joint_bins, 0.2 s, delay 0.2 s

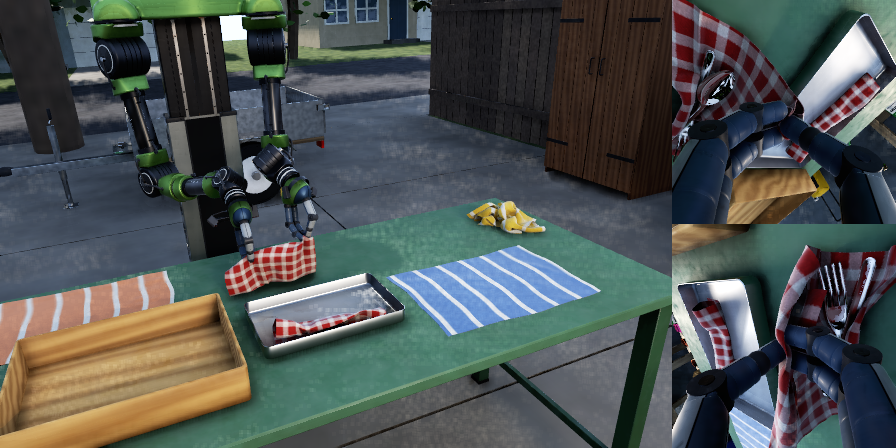R joints -30 5 99 -47 -43 -130, 618 -17 102, 55 0 -84, -83 4 -55, 0, tips 0 -5 143, 12 7 145, -12 7 145. L joints -18 5 107 -41 -59 -123, 627 132 137, 48 0 -88, 76 50 42, 0, tips 0 6 143, 12 -6 145, -12 -5 145. Torso joints 638. Base. Camera 1791 -231 673, -86 33 -39, 38 92 -5

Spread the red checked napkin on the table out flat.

129 129 129 131 126 125 0 128 128 128 128 128 128 128 128 128 129 128 128 130 129 126 0 128 128 128 128 128 128 128 128 128 128 128 128 128
